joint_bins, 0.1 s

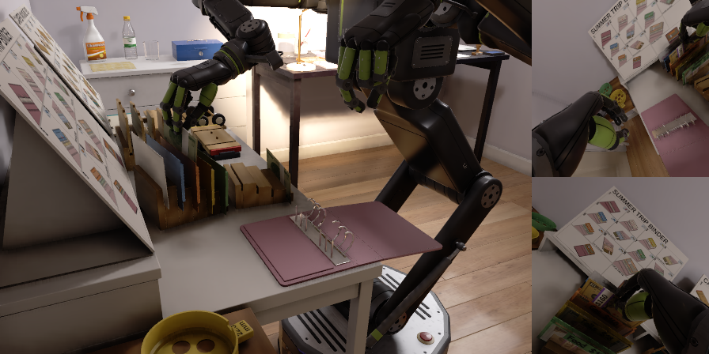R joints 93 8 -107 99 -152 75 -81, 541 76 166, 38 3 -92, 91 16 38, 0, tips 16 46 122, 21 58 127, 4 58 125, -10 40 66, -21 39 59. L joints 5 71 26 132 74 -95 32, 366 372 265, 0 0 -100, -100 0 0, 11, tips 15 -34 124, 24 -60 125, 6 -61 125, -10 -40 66, -22 -39 59. Torso joints 383. Base. Camera 752 850 418, -40 -82 -41, -90 44 0

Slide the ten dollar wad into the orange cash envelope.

125 130 128 126 128 123 129 0 128 128 128 128 128 128 128 128 128 128 128 128 128 128 128 128 128 128 128 128 128 128 30 128 128 128 128 128 128 128 128 128 128 128 128 128 128 128 128 128 128 128
